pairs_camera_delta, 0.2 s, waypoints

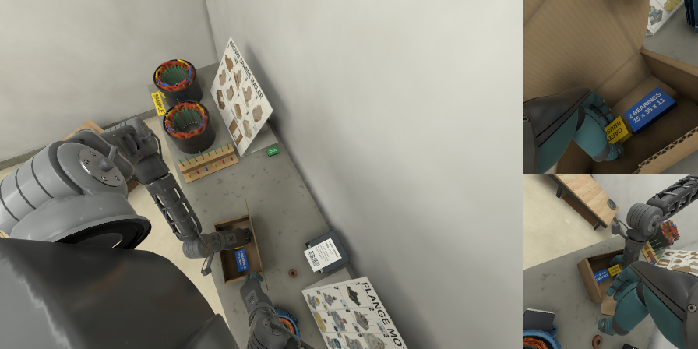R -2 362 674, 34 35 87, -64 -59 49, 42, tips 15 18 124, 21 75 125, 4 75 125, -12 76 121. L -93 261 873, -3 26 96, -97 22 -9, 45, tips 15 -17 125, 21 -77 125, 4 -76 125, -12 -77 122. Base. Head 55 69. Camera 930, 0 -36 -93

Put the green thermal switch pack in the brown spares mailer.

R: position x=+0 y=+0 z=+0 thumb thumb_x=+0 thumb_y=+0 thumb_z=+0 index index_x=+0 index_y=+0 index_z=+0 middle middle_x=+0 middle_y=+0 middle_z=+0 ring ring_x=+0 ring_y=+0 ring_z=+0 | L: position x=-2 y=-9 z=-19 grip=+1 thumb thumb_x=+0 thumb_y=+0 thumb_z=+0 index index_x=+0 index_y=+0 index_z=+0 middle middle_x=+0 middle_y=+0 middle_z=+0 ring ring_x=+0 ring_y=+0 ring_z=+0 | base forward=+0 left=+0 turn_left=+0.0
